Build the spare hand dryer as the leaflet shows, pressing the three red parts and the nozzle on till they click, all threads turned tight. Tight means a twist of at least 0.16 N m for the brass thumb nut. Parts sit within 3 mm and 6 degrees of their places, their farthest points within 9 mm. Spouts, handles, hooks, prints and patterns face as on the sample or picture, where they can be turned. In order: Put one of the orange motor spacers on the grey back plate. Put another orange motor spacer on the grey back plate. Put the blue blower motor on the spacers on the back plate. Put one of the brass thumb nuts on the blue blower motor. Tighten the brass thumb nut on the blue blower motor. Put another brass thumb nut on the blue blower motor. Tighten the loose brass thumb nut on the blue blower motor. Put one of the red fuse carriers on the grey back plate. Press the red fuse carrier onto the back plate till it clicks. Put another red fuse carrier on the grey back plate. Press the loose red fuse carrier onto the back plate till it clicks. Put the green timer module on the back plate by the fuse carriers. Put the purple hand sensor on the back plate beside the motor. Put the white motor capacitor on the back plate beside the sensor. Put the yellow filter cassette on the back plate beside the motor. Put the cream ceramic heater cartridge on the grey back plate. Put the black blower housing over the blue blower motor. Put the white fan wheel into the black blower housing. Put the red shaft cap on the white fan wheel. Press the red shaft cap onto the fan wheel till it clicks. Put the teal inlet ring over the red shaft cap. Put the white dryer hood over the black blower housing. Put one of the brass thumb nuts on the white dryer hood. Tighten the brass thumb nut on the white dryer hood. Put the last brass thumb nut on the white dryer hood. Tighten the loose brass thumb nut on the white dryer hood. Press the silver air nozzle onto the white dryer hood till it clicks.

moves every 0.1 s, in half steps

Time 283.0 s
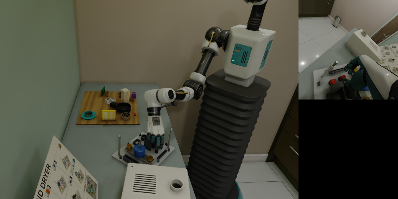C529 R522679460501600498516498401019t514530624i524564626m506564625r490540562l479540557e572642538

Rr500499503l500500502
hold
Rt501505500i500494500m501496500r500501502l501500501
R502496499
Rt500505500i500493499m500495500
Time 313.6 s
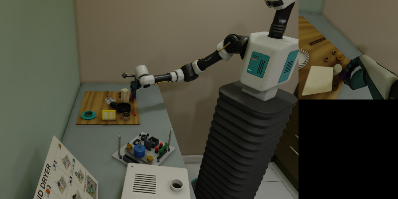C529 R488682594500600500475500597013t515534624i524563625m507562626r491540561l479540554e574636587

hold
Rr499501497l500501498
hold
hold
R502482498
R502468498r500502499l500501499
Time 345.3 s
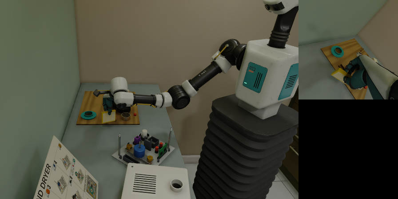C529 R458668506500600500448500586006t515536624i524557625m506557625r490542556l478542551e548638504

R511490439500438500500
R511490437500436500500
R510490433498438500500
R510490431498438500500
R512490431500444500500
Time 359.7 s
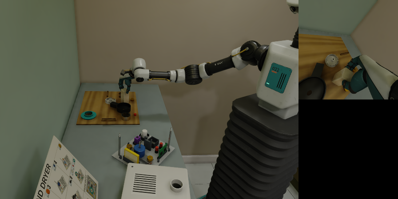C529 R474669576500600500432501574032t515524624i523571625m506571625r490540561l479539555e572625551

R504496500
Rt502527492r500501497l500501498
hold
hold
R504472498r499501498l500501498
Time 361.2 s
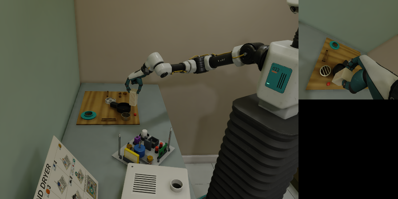C529 R490652540500600501403499523032t515523624i523570625m506571625r490543556l478542550e585617572

R545496396498438500500
R544496398498438500500
R544496398498440500500
R541496396498440500500
R543496396500440500500
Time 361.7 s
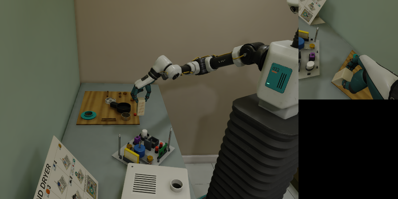C529 R501652515499600500404499471032t515523624i523570625m506571625r490543556l478542550e588619572

R545496394500440500500
R545496392500442500500
R547494390498444500500
R547494392500448500500
R544498400500456500500
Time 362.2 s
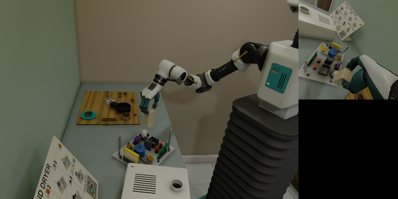C529 R512652489499600500428499431032t515523624i523570625m506571625r490543556l478542550e587637552

R540504408500464498500
R532518429500474498500
R523530446500480500500
R514536471
R507532487500496500500
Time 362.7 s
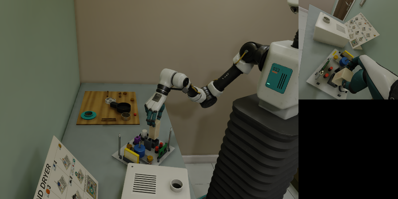C529 R518658475500600500442500419032t515523624i523570625m506571625r490543556l478542550e590648530

R504520498
hold
hold
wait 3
R502498498
hold
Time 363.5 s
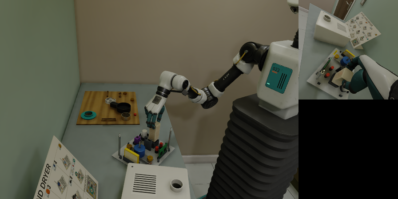C529 R518661475500600500442500419032t515523624i523570625m506571625r490543556l478542550e592649530

hold
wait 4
Rt501527492m500487496
R502496498
hold
R500498498
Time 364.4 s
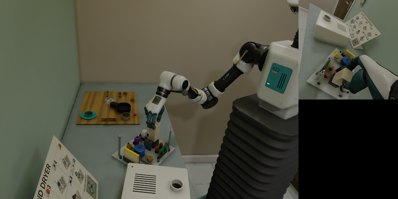C529 R518661475500600500442500419032t513523624i523570625m506571625r490543556l478542550e592649530

R500500498
R500504498
R502506498500502500500
R502508498
R502508498
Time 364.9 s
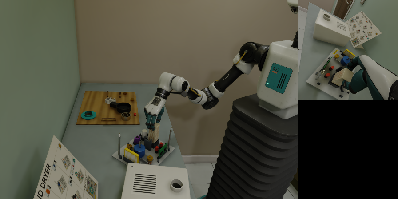C529 R518662475500600499441500419032t513523624i523570625m506571625r490543556l478542550e593650529

R502508500
R502508500
R502508500t504527491m500486495
R502508498
R504506498
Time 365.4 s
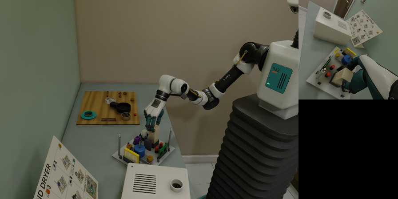C529 R518665475500600500441500419032t514523624i523570625m506571625r490543556l478542550e594651529

R502506498
R502506498
R502508498
R504508498
R502508500
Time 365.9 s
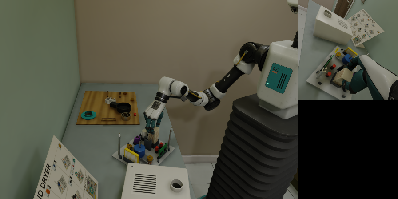C529 R518668475500600500441500419032t514523624i523570625m507571625r490543556l478542550e595651529

R502508500
R502506500
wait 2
R502500498t502515497i500492499m499492498
Rt500501500i500499500m500499500
Rt500498500i500502500m500502500
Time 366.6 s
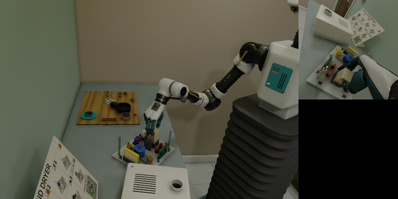C529 R518670475500600499441499419033t514522624i524571625m506571625r490543556l478542550e596651529

R502496498t500497500i499504500m500504500
R502474500t500491500i500509500m500509500r500499502l500499501
R498448504t501478500i500521500m500521500r500498504l500499503
R486436525500502500500t501472500i500530499m500530500r500497505l501498506
R472446553500506500500t501477499i500522499m500522500r500499506l500499504
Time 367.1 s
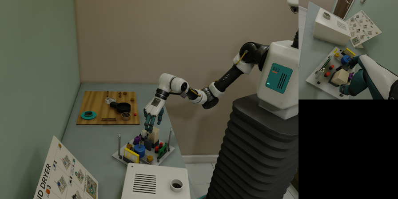C529 R517662477500600500441500419076t515501625i524593626m506593626r490541559l478540553e592649532

R457474580500508500500t500488499
R446502597500512500500i500502500r500500504l500500502
R443518603500514500500m500501500r500500502
R443520603500514500500r500500502
R443520603500516500500r500500502l501500502
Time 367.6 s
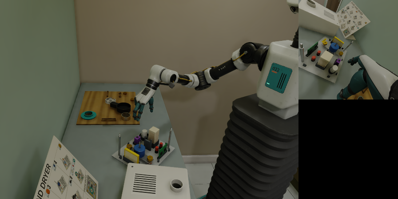C529 R503662500500600500433500426096t515490624i524604625m506604625r490541565l478540557e586633557

R442520601500516502500
R442522601500516502500
R443522603500516502500l500499501
R443520603502516500500
R444520601502516500500
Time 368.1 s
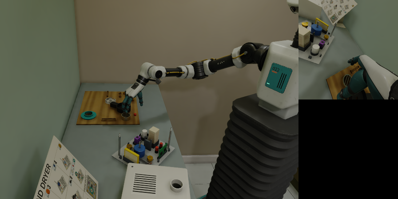C529 R489668526500600499424500436096t515490624i524604625m506604625r490540566l479539559e583623565

R448518593502514500500
R453518586500512502500
R458516574500508502500
R467518561502506502500
R477520542
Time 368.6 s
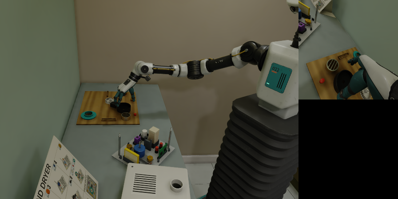C529 R476674547500600499418500443096t515490624i524604625m506604625r490540566l478539559e575621559

R488520525502502500500
R495512512
hold
hold
hold
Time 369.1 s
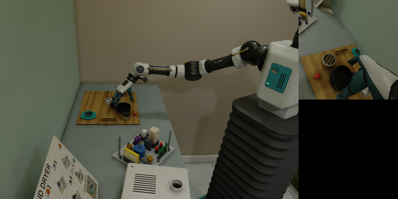C529 R474677551500600500418500443096t515490624i524604625m506604625r490540566l478539559e572620555

hold
hold
R506494497
hold
hold
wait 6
